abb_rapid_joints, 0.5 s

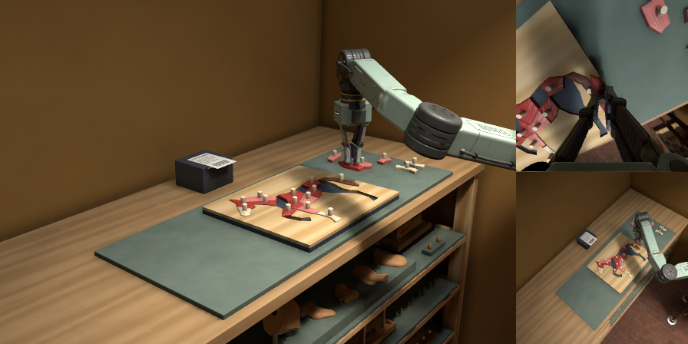R joints -66 105 76 99 72 101 -4, 697 120 100, -1 -1 -100, -54 -84 1, 9. Torso joints 586. Base. Camera -118 1448 617, 61 -71 -34, -76 -65 0
MoveAbsJ [-66.3,105.0,75.9,98.9,71.9,101.5,-3.6], vmax, fine, tool0;
g_MoveTo 8.6;
Set_torso [586.3];
Set_base [0.0,0.0,0.0];

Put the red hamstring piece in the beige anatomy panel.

MoveAbsJ [-67.1,103.7,77.6,90.4,75.6,102.3,9.1], vmax, fine, tool0;
g_MoveTo 0.0;
Set_base [0.0,0.1,0.0];
